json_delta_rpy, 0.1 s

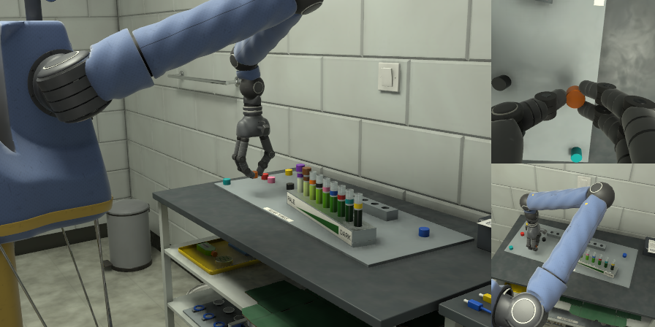R 678 -17 91, 0 0 -100, -99 11 0, 13, tips 0 -19 176, 15 17 178, -15 17 177. Camera -297 -1522 523, 52 83 -22, 84 -54 -3

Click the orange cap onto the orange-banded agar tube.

{"arm": {"position": {"x": 2.8, "y": -20.4, "z": 11.9}, "rotation": {"roll": 0.1, "pitch": -0.1, "yaw": -0.5}, "grip": 0.00}}
